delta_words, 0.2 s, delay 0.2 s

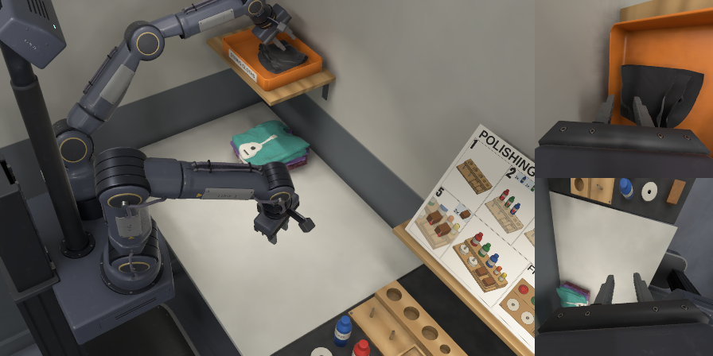R 56 1073 867, 7 97 21, -59 21 -78, 34. L 87 985 1551, 51 79 34, -66 61 -44, 34. Base. Camera 1404, 2 72 70, 100 -3 0

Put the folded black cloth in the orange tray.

R right 0 L left 19 up 26 near 14 tipnear 1 cw 1 tipleft 2 B500500500
